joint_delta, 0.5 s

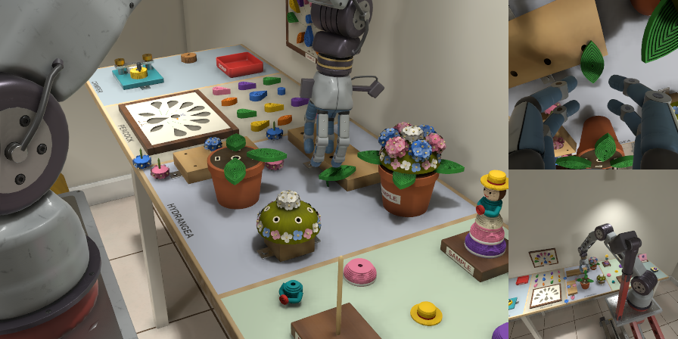R joints -27 51 89 4 47 131, 788 286 71, -13 -1 -99, -28 -96 5, 39, tips 19 -28 147, 18 28 147, -18 27 146, -18 -27 146. Torso joints 449. Base. Camera 304 -577 585, 33 81 -48, 92 -39 -4

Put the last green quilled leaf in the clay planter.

R504526515521446472501t500500500i500501499m500501500r500499500 B500500500
